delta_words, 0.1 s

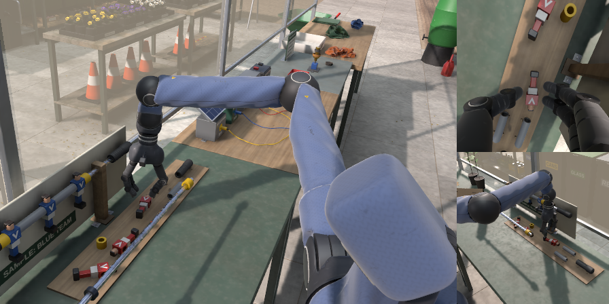R -203 820 1186, -6 100 -7, -100 -5 7, 37, tips 0 -31 177, 15 29 178, -15 30 178. Base. Camera 1739, 5 48 88, 100 -10 0

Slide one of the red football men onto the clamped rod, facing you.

R left 9 down 6 near 1 tipaway 3 cw 1 tipright 3 open 1t500500500i500500500m500500500 B500500500
